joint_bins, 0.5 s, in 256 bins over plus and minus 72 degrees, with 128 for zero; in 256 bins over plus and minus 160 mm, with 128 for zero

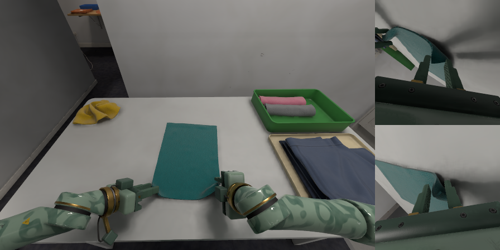R joints 47 42 -76 140 45 -105 24, 395 -104 33, 55 20 -81, -83 0 -56, 29. L joints 28 61 -58 138 35 -47 72, 384 118 38, 48 -61 -63, 43 79 -43, 29. Torso joints 236. Base. Head 0 45. Camera 192 0 522, 71 0 -71, 0 -100 0

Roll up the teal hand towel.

135 156 140 127 161 174 98 90 156 150 108 120 196 157 64 90 128 128 128 128 128 128
